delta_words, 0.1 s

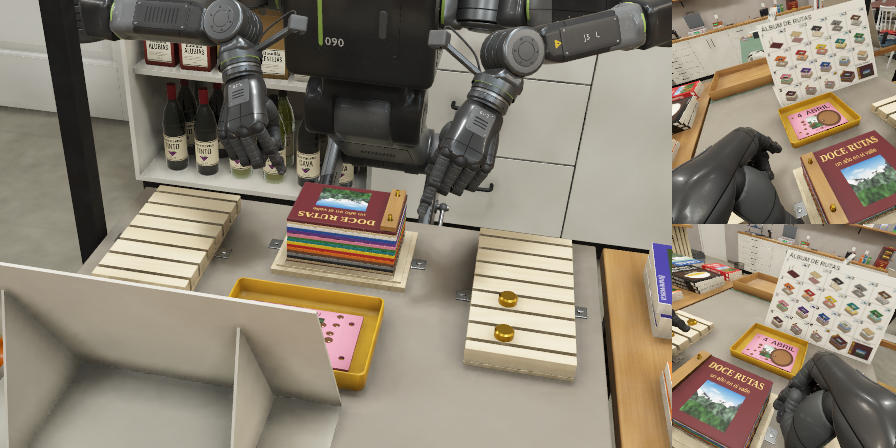R -69 603 1091, 40 91 -10, -19 -3 -98, 0, tips 21 44 80, 18 46 124, 6 43 74, -10 40 66, -23 39 60. L 146 603 1040, -40 91 8, 18 0 98, 68, tips 15 11 123, 15 -102 125, 6 -44 74, -10 -40 66, -22 -39 59. Camera 1531, 1 54 84, 100 -2 0

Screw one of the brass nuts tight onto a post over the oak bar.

R right 14 down 1 near 1 tipnear 7 ccw 7 tipleft 3t500500500i500501501m500500500r500500501l500501501 L right 11 up 2 near 12 tipaway 1 ccw 8 tipright 3 close 7t500493501i500499500m500500499r500500499l501500499
